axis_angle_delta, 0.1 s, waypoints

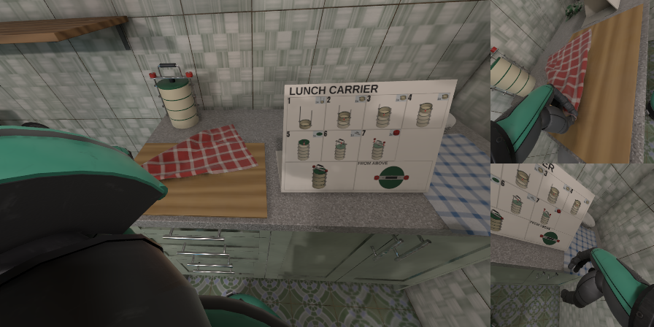R 440 -189 1101, 0 0 -100, 98 18 0, 45, tips 15 17 124, 24 76 125, 6 77 125, -10 40 66, -22 39 60. L 150 566 952, 0 -1 -100, -99 17 0, 0, tips 8 -45 121, 17 -51 124, 7 -46 62, -11 -43 55, -22 -42 51. Base. Head 38 42. Camera 95 51 1361, 54 46 -71, 61 -79 -4

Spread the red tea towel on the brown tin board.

right position: 0.0 0.1 0.1; rotation: 0.27 0.42 -0.87 0.3; gripper: 4.4; thumb: 0.0 0.0 0.0; index: 0.0 0.0 0.0; middle: 0.0 0.0 0.0; ring: 0.0 0.0 0.1; little: 0.0 0.0 0.1
left position: 0.5 -0.4 0.0; rotation: -0.58 0.30 0.76 0.4; thumb: 0.9 -1.1 -0.3; index: 0.2 1.2 -0.6; middle: 0.0 0.1 0.1; ring: 0.1 0.1 0.1; little: 0.0 0.0 0.1
base: -0.1 0.2 0.4
head: -0.7 0.0
